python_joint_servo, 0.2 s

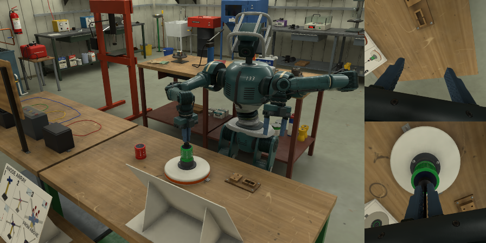R joints 84 12 -72 69 -102 103 159, 541 -44 1087, 1 1 -100, -97 24 0, 9. L joints -22 111 37 127 -84 80 -76, 394 324 1168, 32 9 -94, -78 58 -21, 72. Torso joints 478. Base. Camera 1545 765 1765, -70 -58 -41, -63 78 -3
right.servo_j([1.470, 0.208, -1.258, 1.209, -1.772, 1.798, 2.780])
right.gripper.move(0.009)
left.servo_j([-0.382, 1.936, 0.654, 2.216, -1.459, 1.402, -1.326])
left.gripper.move(0.072)
torso.move(0.478)
base.move(0.000, 0.000, 0.000)

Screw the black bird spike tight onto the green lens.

right.servo_j([1.470, 0.211, -1.256, 1.213, -1.772, 1.796, 2.780])
right.gripper.move(0.014)
